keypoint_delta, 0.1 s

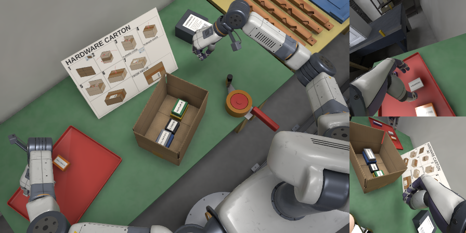R 102 992 648, 4 100 0, -99 4 -11, 0, tips 15 42 123, 22 51 126, 4 50 125, -13 51 122, -28 53 110. L -508 1137 219, -8 99 14, 49 -9 87, 69, tips 15 -5 125, 23 -89 125, 6 -89 125, -10 -40 66, -21 -39 59. Base. Camera 2030, 0 93 38, 100 0 0

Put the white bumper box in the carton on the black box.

R499500500t501503499i500497499m500500500r500501500l500500500 L501520500497500493503498507t500496500i500505500m500505500r500500500l500500499 B500500500
